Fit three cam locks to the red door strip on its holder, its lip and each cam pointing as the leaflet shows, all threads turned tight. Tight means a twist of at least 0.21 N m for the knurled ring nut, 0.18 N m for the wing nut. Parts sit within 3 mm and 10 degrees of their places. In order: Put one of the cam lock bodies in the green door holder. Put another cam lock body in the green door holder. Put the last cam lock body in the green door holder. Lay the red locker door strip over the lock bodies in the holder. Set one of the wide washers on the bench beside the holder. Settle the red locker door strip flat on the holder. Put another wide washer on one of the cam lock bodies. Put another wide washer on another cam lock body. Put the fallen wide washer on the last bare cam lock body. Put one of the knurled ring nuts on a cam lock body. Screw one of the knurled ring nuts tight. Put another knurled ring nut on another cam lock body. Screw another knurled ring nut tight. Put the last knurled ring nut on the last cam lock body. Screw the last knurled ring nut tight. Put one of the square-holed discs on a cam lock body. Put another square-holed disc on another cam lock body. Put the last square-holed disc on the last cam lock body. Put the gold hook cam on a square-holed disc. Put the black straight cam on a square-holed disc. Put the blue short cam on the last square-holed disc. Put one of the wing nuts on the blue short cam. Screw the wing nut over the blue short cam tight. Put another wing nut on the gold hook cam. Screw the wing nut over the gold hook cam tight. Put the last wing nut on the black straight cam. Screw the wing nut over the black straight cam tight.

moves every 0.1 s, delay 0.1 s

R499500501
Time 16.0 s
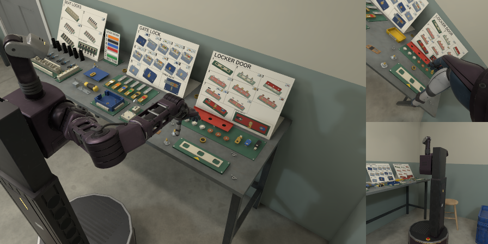C543 R501689449500600500553500585081t513490603i518589604m503590605r489590602l476588586e448639377

Rm500499500
Ri498500500m500484499r500491501l500498501
Ri496500500m500463488r500464495l502480506
Ri496500500m501453468r502446473l505455497
Ri497500500m502464463r502456456l506448473
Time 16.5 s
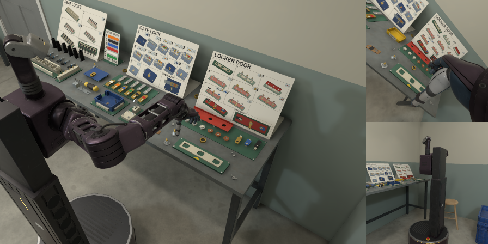C543 R501689449500600500553500585068t513490603i514589604m504553593r489553596l478566591e448639377

Rm501484473l503467461
Rm501496488l502489470
Rm500499494l500500486
Rt500501500i500499500m500500496r500501496l501501495
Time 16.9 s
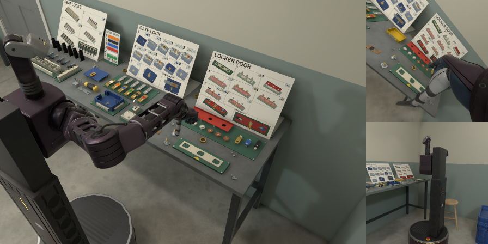C543 R501689449500600500553500585060t513490603i513589604m505537564r491533559l482532552e448639377

R498502503t500512501i500489501r500501496
R497505506500501500500t500514501i500486501
R493512511500503500500t500514501i500485501
R490520517500505500500t500512500i500487500
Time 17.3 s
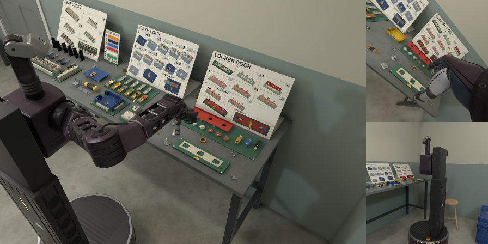C543 R500691451500600500555500584040t513503605i513575605m505537563r491534556l482533550e449638378

R485529523499508500500t500513500i500487500
R482536529499511500500t500513500i500489500e518484527
R478542534500512500500t500511499i500490499m500500499r500500499l500500499e529502526
R476545536501514500500t500501500i500497500m501500500r501500500l500499500e540532520
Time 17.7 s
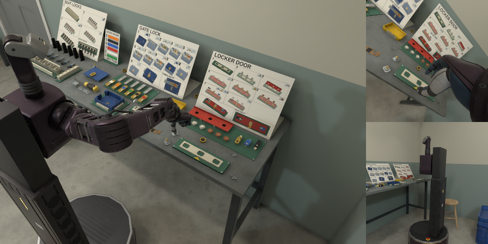C543 R493705461499600498565502576019t513517605i513560605m505537562r491534556l482533550e456634387

R478544536501515499500t500500499i500498500r501500500l500499500
R479542536501516499500t501514497i502484496m500500499r500500499l500500499
R480539533501514499500t500500501i499500500m499500500r499500500l500501500
R482537529501512499500t500499501i499504501
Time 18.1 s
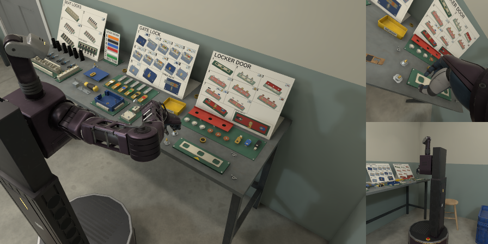C543 R484724477500600500580500559009t513523604i513553604m505537562r492534555l482533550e474661396

R486533521500509499500m500500501l500500501
R490529514500506500500
R495522507t500499500
R497515503500501500500
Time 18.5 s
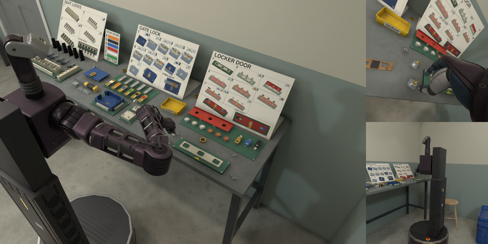C543 R481734482500600500585500553016t513519605i513559606m505537562r491534555l482533550e477683403

R499508500
R499504500
hold
hold
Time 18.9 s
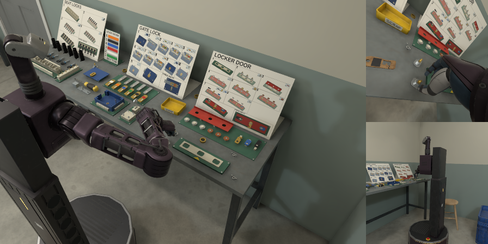C543 R481737482500600500585500553017t513519605i513559606m505537562r491534555l482533550e477684403

hold
hold
hold
hold
R499499501
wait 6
R499502500500501500500t500504499i500496499
R499506500500502499500t500511498i501489498m500500498r500500498l501500498
R500511500500503499500t500505499i500495499m500500499r501500500l501500500
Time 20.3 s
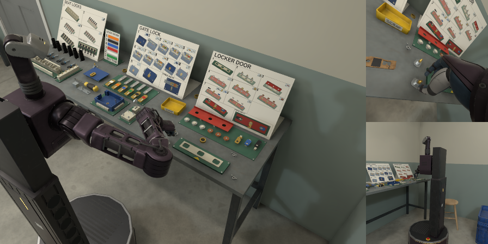C543 R481737481500600500585500552011t513523604i513555605m505537562r491533555l482533550e477685403

R500515500500503500500t501510498i502490498m500500498r500501498l500500498
R500515500t500495501i500505501m500500501r500500501l500500501
R499513500i499506501
R499509501
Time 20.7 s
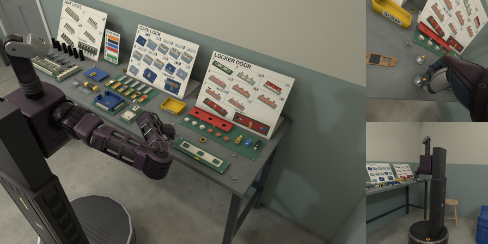C543 R481743481500600500587500550009t513524604i514554605m505537562r492534555l482533550e476689404

R499506501
hold
hold
hold
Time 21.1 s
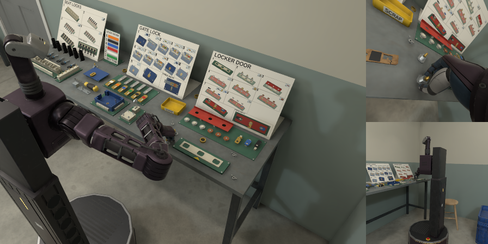C543 R481745481500600500587500550013t513521604i513557605m505537562r492533555l482533550e476690404

hold
Rt500505500i500496500
hold
Rt500505500i500495500
Rt500504500i501495500
Rt500504500i501495500
